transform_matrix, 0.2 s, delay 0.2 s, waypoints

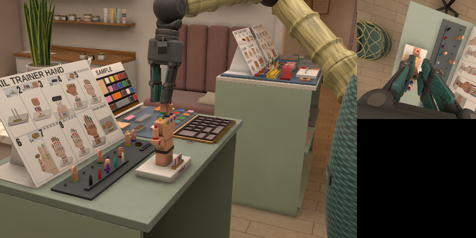R 633 -67 225, 4 17 -98, 98 -18 1, 16. Camera 367 899 481, 21 -93 -30, -97 -23 2
matrix: 0.173 0.984 0.043 0.633 0.968 -0.178 0.174 -0.067 0.179 0.012 -0.984 0.225; gripper: 0.016

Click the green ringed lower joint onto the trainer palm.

matrix: 0.171 0.985 0.030 0.633 0.969 -0.174 0.177 -0.068 0.179 -0.001 -0.984 0.215; gripper: 0.000
